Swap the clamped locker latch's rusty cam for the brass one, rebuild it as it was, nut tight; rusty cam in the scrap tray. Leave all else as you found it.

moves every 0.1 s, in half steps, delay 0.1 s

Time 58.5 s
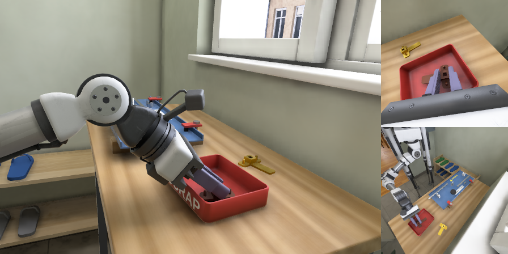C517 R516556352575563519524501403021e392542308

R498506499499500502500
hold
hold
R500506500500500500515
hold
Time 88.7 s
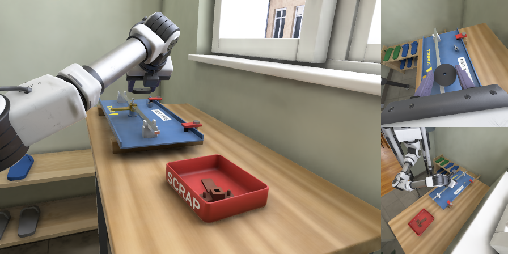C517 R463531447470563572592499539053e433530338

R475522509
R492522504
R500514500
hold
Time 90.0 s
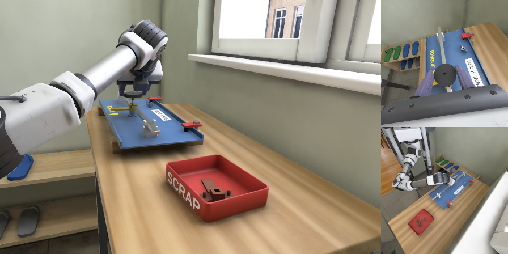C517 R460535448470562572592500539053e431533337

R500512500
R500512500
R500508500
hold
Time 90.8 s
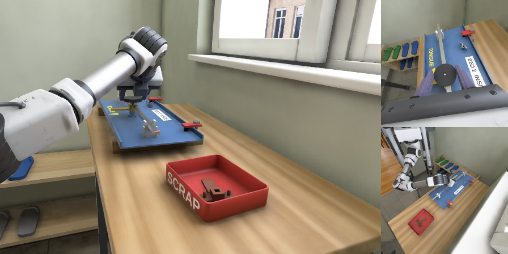C517 R460538448470562572592500539053e431535337

R500516500
hold
R500504500
hold
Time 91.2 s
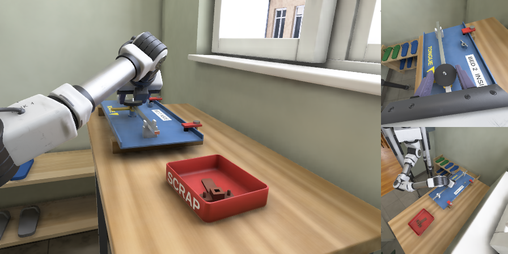C517 R460541448470562572592500539053e430537337

hold
R500502500500500500513
hold
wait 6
R504482505494510498500
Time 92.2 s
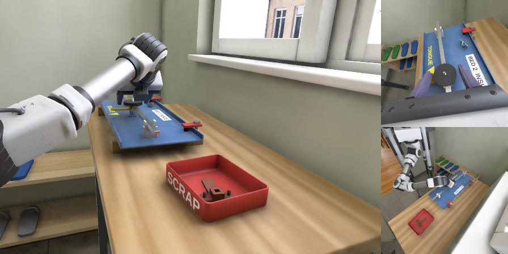C517 R460541448470562572592500539066e430537337

R507464513484522495500
R515460537469542491500
R522474557456560491500
R523488571451568495500
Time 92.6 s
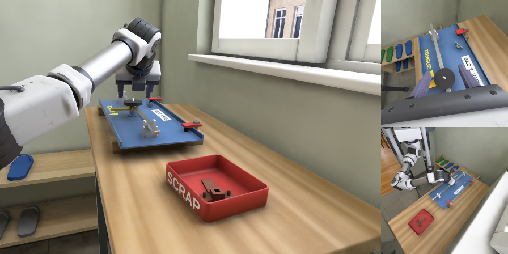C517 R461536451482570569597501525066e433527337

R523496571449572501500
R519504570450572507500
R517508569450572512500
R513516568453572519500e528424663
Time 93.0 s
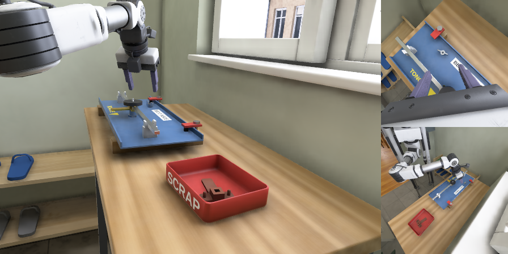C517 R466535465509591541597501478066e443497354

R510522563456570524500e520458664
R503532548463560525500
R501536531473548522500
R499536514485528513500
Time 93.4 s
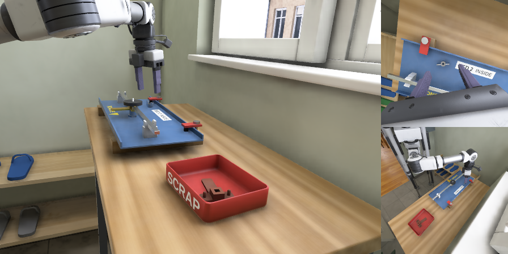C517 R468539477505600507577501436066e447486384

R501528506494512505500
R500514500
hold
R500500500
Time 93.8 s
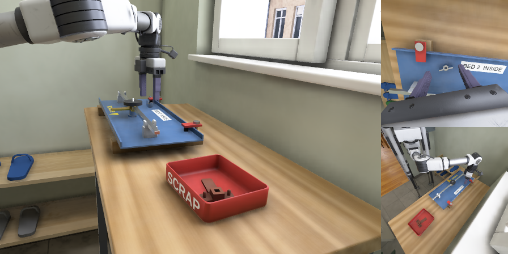C517 R468545479500600500568500426066e447488391

hold
hold
R502516497500498500486
R502532494500496500500
R502536494
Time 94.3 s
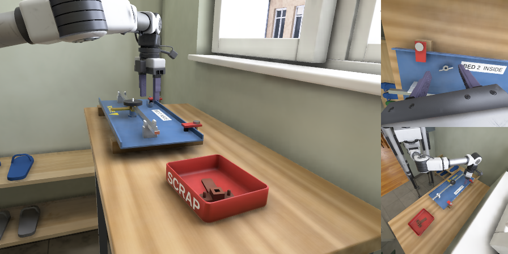C517 R468546479500600500568500427066e447488391

R501524498
R500512500
hold
hold
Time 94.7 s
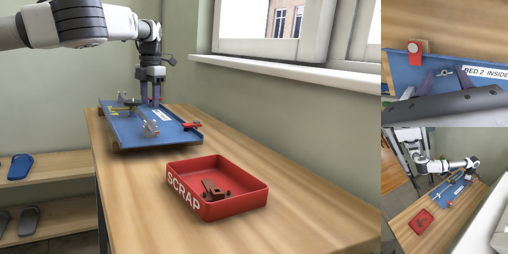C517 R468551478500600500569500428052e448491390

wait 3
R500500500500500500460
R500500500500500500460
R500500500500500500460
hold
R500500500500500500460
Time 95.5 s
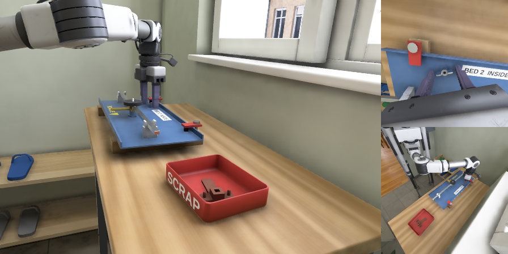C517 R468551478500600500569500428038e448491390

R500500500500500500490
R500500500500500500490
R500500500500500500490
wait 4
R501476498
R498450493
R492424471500498500500
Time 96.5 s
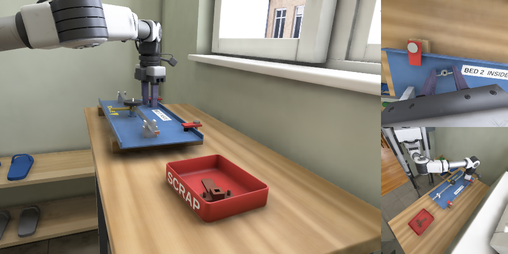C517 R469548478500600500569500428037e448489390

R486418443
R482426418500496500500
R479444403
R475466395499496502500
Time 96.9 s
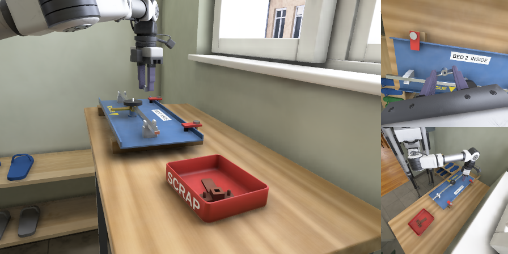C517 R466535468501600500570500429037e446482381

R475484395
R481506417499498502500
R489524446
R496532476
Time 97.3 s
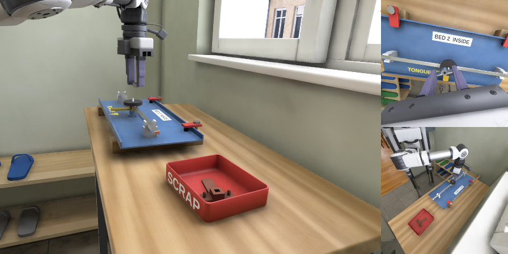C517 R462531449501600500571500430037e441480361

R498528493
R500514500
hold
hold
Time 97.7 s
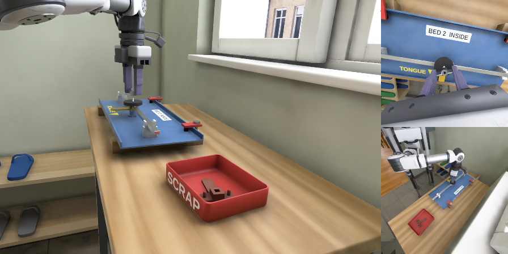C517 R461536446500600500571500430037e441482358

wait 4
R499502502
R499506502
R499510502
R500514500
R500516500
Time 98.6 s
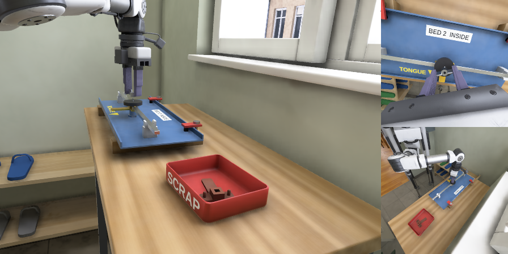C517 R461537446500600500571500430037e441482358

R500514500
R500508500
R500504500
hold
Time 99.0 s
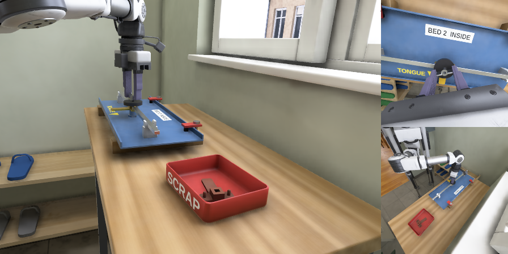C517 R461539446500600500571500430037e441483358

hold
R500504500500544500500
R500504500500590500500
R500504500500618500500e490474500
R500504500500616500500e496490499
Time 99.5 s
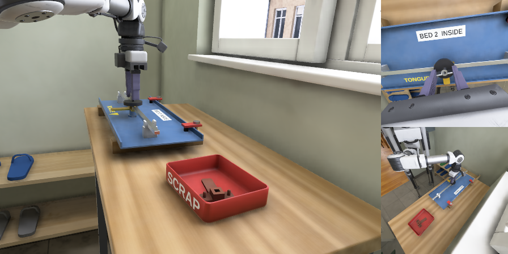C517 R461539446500600500541500409037e441481358

R500500500500592500500e502510497
R500496500500560500500
R500494500501530498500
hold
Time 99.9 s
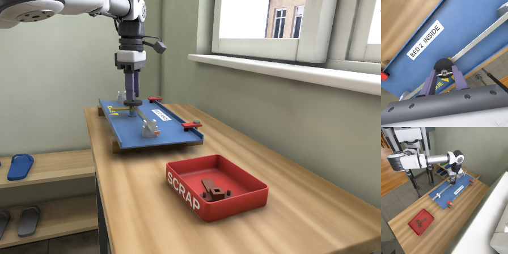C517 R461539446500600500486500401037e441481359

hold
hold
R500494500500500500515
hold
hold
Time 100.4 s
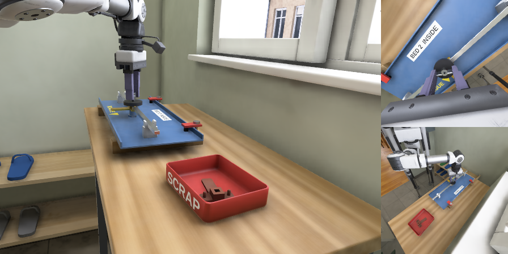C517 R461539446500600500484500401037e440480358

hold
hold
hold
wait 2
R525504507
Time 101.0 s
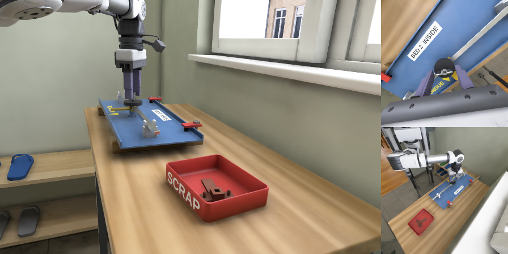C517 R461538446500600500484500401052e440480358

R547508514
R543508523
R514504524500498500500
R480500510501488498500
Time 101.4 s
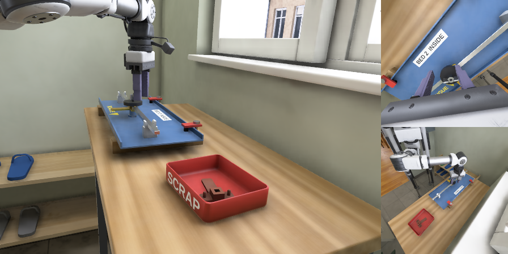C517 R467539448500600500484500401052e442481362

R455500493501480498500
R442500493500474500500
R440500509499472502500
R451500528500470500500
